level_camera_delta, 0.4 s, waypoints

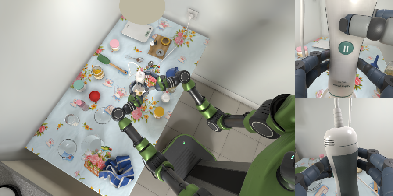R -2 956 420, -97 0 23, 23 0 97, 43, tips 0 -31 145, 12 30 146, -12 28 146. L -10 1023 417, 24 14 96, 97 0 -24, 41, tips 0 29 144, 12 -28 146, -12 -30 146. Base. Camera 1264, 3 95 30, 100 -3 0

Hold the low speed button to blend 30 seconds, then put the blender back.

R500500500500500500485t500516497i500486496m500486496 L500499500500500500485t500465486i500528490m500531489
